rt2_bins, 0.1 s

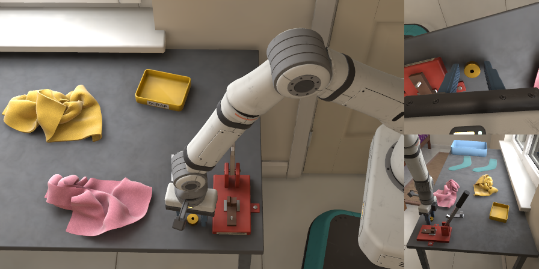R 545 178 16, 0 0 -100, 100 6 0, 42. Camera 325 853 1426, 15 -54 -83, -97 -24 -2

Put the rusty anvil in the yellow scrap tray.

0 128 128 138 128 127 123 157
